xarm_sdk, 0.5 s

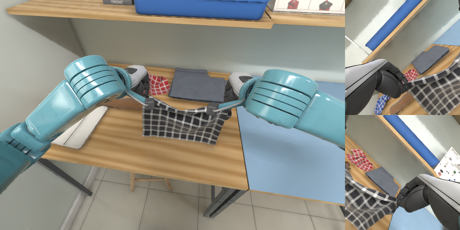R 497 -100 1022, 28 0 -96, 96 0 28, 0, tips 15 44 122, 21 55 125, 5 55 124. L 499 153 1017, 29 0 -96, -96 0 -29, 0, tips 16 -42 122, 21 -57 124, 4 -56 124. Base. Head 9 49. Camera 156 12 1332, 65 10 -75, 15 -99 0
right.set_servo_cartesian([497.0, -99.6, 1021.9, 163.5, 0.2, 89.9])
right.set_gripper_position(0)
right.move_thumb(15.4, 44.4, 121.8)
right.move_index(21.4, 55.2, 124.8)
right.move_middle(4.6, 55.0, 124.1)
left.set_servo_cartesian([498.6, 153.0, 1016.8, -163.4, -0.1, -90.3])
left.set_gripper_position(0)
left.move_thumb(16.2, -42.1, 122.0)
left.move_index(21.1, -57.0, 124.4)
left.move_middle(4.1, -56.0, 124.3)
base.move(0.0, 0.0, 0.0)
head.move(8.7, 48.8)

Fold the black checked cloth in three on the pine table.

right.set_servo_cartesian([523.4, -107.9, 989.3, 165.0, -0.1, 89.9])
right.move_thumb(17.0, 57.2, 116.4)
right.move_index(20.2, 43.2, 119.7)
right.move_middle(4.8, 51.4, 122.6)
left.set_servo_cartesian([525.3, 150.8, 981.8, -165.0, 0.2, -90.2])
left.set_gripper_position(2)
left.move_thumb(17.2, -54.1, 116.9)
left.move_index(20.0, -47.7, 120.8)
left.move_middle(4.4, -51.8, 122.3)
base.move(0.0, -0.1, 0.0)
